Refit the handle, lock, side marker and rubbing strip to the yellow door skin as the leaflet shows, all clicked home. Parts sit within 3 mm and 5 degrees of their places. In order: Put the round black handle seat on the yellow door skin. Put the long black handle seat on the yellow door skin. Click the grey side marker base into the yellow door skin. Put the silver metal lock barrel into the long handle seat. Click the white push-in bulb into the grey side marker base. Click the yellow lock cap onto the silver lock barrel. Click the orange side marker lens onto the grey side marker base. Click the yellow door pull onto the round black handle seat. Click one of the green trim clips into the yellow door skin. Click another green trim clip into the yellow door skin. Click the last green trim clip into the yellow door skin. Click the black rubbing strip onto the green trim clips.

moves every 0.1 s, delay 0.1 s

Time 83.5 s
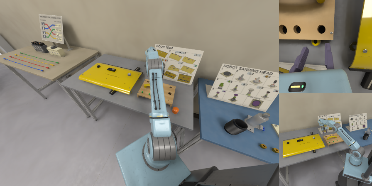C547 R520634428491586450402500518048e522576373 E470547

R510510498500511500500
R503505499500505500500
R500501500
hold
hold
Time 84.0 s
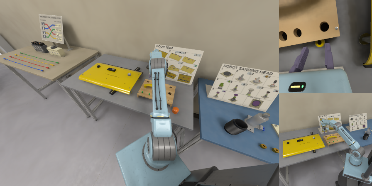C547 R525638427482586453407500537048e525574372 E470547

R500511497501500500500
R500522494
R499523494
R499520495
R500511497
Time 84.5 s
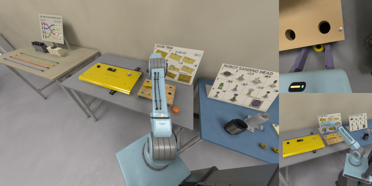C547 R525646425482587454407500537048e525574372 E470547

R502504498
hold
hold
R500500500500500500474
hold
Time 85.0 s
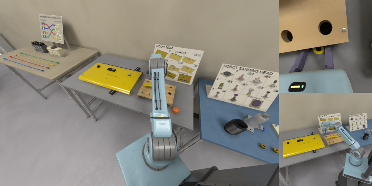C547 R525648424482587454407500537048e525574372 E470547

hold
hold
hold
hold
hold
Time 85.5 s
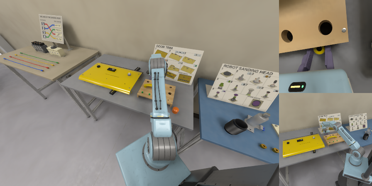C547 R525648424482587454407500537032e525574372 E470547

hold
R502500504
R503499507
R504500509
R503498508
R502491505
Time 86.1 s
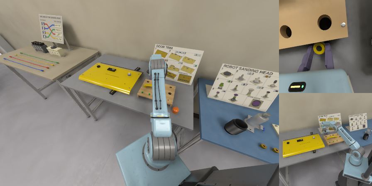C547 R526648426482587454407500537032e526577373 E470547

R501481502
R500474500
R498473500500501500500
R487475504500507500500
R475479508500514500500
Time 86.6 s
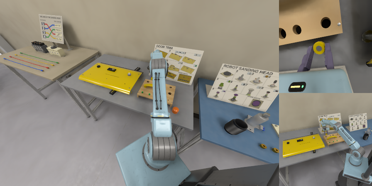C547 R526638428481587454407500538032e526575372 E470547

R469485509499517500500
R468488509499519500500
R468490510500519500500
R467491511501519500500
R467492511500519501500
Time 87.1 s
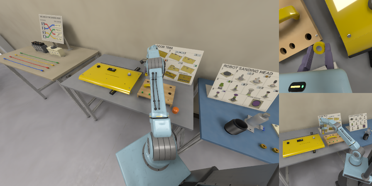C547 R511629433469587461423501564032e521574372 E470547

R468492511500519501500
R469492510500519500500
R468492510501519500500
R468493511501520500500
R468495511500519500500
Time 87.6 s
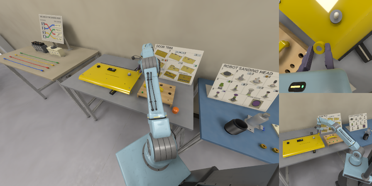C547 R493625439457587475450500587032e513572370 E470547

R468495511500519500500
R469495511500519500500
R469494511500519501500
R470495511501519501500
R469496511501519500500
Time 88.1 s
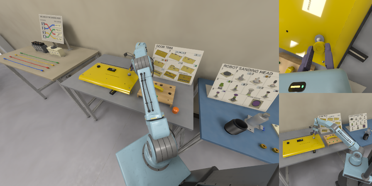C547 R476622445451587492484501599032e503570367 E470547

R468496511500519500500
R470498511500519500500
R470498511500519500500
R470498511500519500500
R469500511500519500500
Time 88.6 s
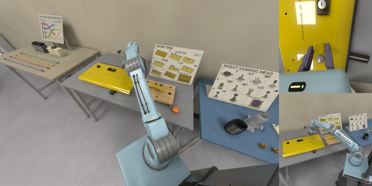C547 R459620451451587510520500598032e492571365 E470547

R470500511501519500500
R470501511501519500500
R471505511500519500500
R472507510500519500500
R477512508501515500500
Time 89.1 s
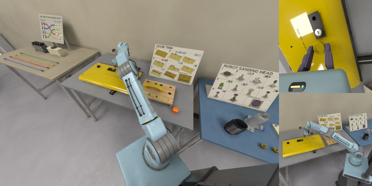C547 R443621456458587526553500585032e481577363 E470547

R484515506501510500500
R493510504500505500500
hold
R500500500
hold
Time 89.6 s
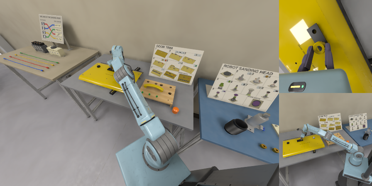C547 R436626459463587533566500575032e477584364 E470547

hold
R500505501500500499500
R499510501
R499511501
R500508500
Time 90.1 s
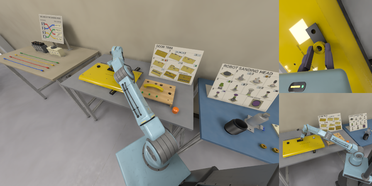C547 R435627459464587533566499575032e476585364 E470547

R501509500
R500511500
R500512500
R500513500
R500514499
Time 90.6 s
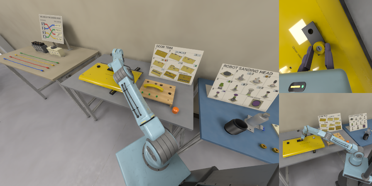C547 R435632460463587534566499575032e475586364 E470547

hold
hold
R500507500
R500500500
R500499500
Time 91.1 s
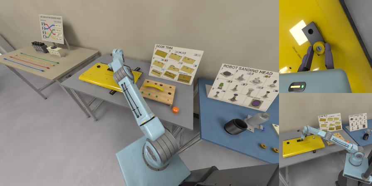C547 R435632460463586534566499575031e475585364 E470547

R500499500500500499500
hold
hold
R500499500500500500511
hold
